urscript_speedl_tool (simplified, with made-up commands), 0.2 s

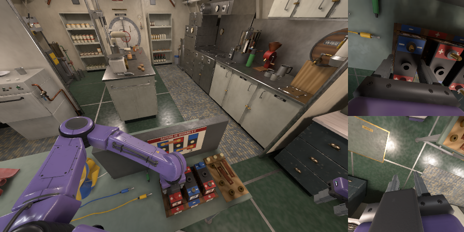R 550 510 106, -1 100 0, -76 0 65, 41. L -6 588 187, 0 100 1, 96 0 29, 66. Base. Head 12 41. Camera 691, 0 65 76, 100 0 0

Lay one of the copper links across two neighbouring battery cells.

right: speedl(in_tool([0.037, 0.168, 0.037, 0.00, 0.00, 1.20]), a=5)
right: rq_move(163)
left: speedl(in_tool([0.008, 0.000, -0.170, 0.00, -0.01, -0.02]), a=5)
left: rq_move(76)
set_base([0.000, 0.000, 0.00])
set_head([0.00, 0.00])
